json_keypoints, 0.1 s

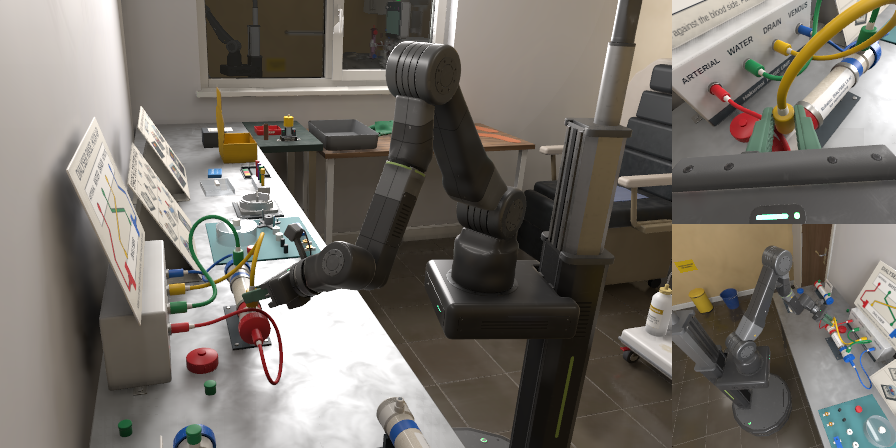R 578 214 132, 74 -46 -48, -53 -85 -2, 22. Base. Camera 488 1223 663, -6 -93 -36, -100 5 3
{"arm": {"points": [488.7, 269.2, 189.8, 589.3, 231.9, 132.1, 566.8, 196.2, 131.4]}, "base": [0.0, 0.0, 0.000]}

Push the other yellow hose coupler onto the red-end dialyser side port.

{"arm": {"points": [489.6, 267.4, 177.2, 582.4, 221.6, 115.6, 571.8, 204.7, 115.4]}, "base": [-0.2, 0.0, 0.000]}
